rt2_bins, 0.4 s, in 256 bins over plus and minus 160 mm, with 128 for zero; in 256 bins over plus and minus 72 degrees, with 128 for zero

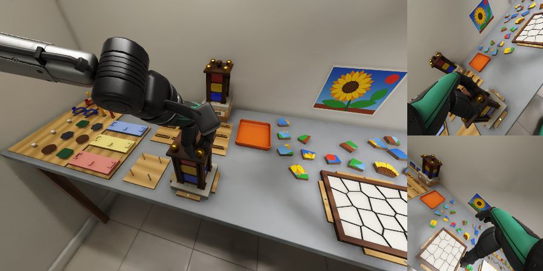R 407 -364 418, 1 0 -100, 100 -1 1, 96, tips 15 -12 123, 21 106 124, 4 106 125, -13 107 122, -28 104 102. L 406 68 192, 0 0 -100, -88 47 0, 26, tips 15 -26 125, 24 -67 126, 6 -67 126, -10 -40 66, -22 -39 60. Base. Head 9 33. Camera 161 14 461, 72 13 -68, 15 -99 -3

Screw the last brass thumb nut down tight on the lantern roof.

0 128 128 128 128 128 128 0 128 128 128 128 128 128 128 128 128 128 128 128 128 128 128 128 128 128 128 128 212 185 128 128 128 128 128 128 128 128 128 128 128 128 128 128 128 128 128 128 128 128
